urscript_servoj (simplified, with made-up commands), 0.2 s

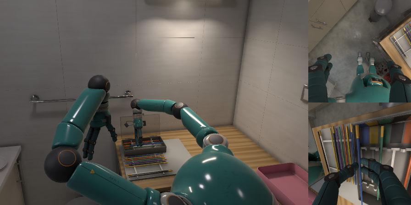R joints 121 69 -104 48 133 -100 48, 574 -369 76, -31 31 -90, 63 -65 -44, 2, tips 0 -10 146, 12 9 147, -12 9 147. L joints 146 62 -66 94 -56 115 -15, 422 123 339, 0 0 -100, 0 -100 0, 126, tips 0 75 145, 12 -74 147, -12 -74 147. Torso joints 354. Base. Camera -146 742 806, 46 -82 -33, -87 -50 2
right: servoj([2.1189, 1.2006, -1.8086, 0.8404, 2.3246, -1.7451, 0.8446])
right: rq_move(251)
right: set_thumb([0.000, -0.010, 0.146])
right: set_index([0.012, 0.009, 0.147])
right: set_middle([-0.012, 0.009, 0.147])
left: servoj([2.5436, 1.0897, -1.1443, 1.6490, -0.9761, 2.0118, -0.2567])
left: rq_move(0)
left: set_thumb([0.000, 0.075, 0.145])
left: set_index([0.012, -0.074, 0.147])
left: set_middle([-0.012, -0.074, 0.147])
set_torso([0.354])
set_base([0.000, 0.000, 0.0000])

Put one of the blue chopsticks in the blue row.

right: servoj([2.1121, 1.2049, -1.8058, 0.8483, 2.3262, -1.7313, 0.8531])
right: rq_move(255)
right: set_thumb([0.000, -0.004, 0.143])
right: set_index([0.012, 0.004, 0.145])
right: set_middle([-0.012, 0.004, 0.145])
set_base([0.000, 0.000, -0.0001])
